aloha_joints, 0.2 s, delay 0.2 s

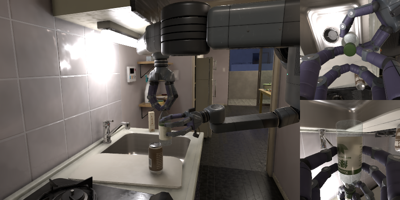R joints -30 28 -3 117 -81 18 11, 574 -146 108, 83 53 -18, -54 84 0, 50, tips 22 -35 175, 22 34 175, -22 34 175, -22 -35 175. L joints 90 12 -88 74 -90 92 -125, 584 -120 207, -1 0 -100, -99 14 1, 21, tips 22 20 175, 22 -21 176, -22 -7 170, -22 7 170. Torso joints 588. Camera 352 718 376, 32 -93 -15, -95 -32 -3
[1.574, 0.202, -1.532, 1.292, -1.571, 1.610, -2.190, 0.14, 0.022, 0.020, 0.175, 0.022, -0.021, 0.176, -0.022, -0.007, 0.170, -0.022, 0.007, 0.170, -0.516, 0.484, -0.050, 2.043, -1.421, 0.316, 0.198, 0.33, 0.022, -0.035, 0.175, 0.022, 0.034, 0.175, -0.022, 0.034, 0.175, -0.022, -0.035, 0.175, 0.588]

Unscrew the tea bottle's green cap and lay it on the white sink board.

[1.574, 0.202, -1.532, 1.292, -1.572, 1.609, -2.183, 0.04, 0.023, -0.006, 0.164, 0.019, 0.017, 0.157, -0.022, 0.014, 0.159, -0.022, -0.014, 0.159, -0.518, 0.483, -0.051, 2.045, -1.425, 0.309, 0.199, 0.23, 0.022, -0.026, 0.173, 0.022, 0.022, 0.172, -0.022, 0.022, 0.173, -0.022, -0.021, 0.172, 0.588]
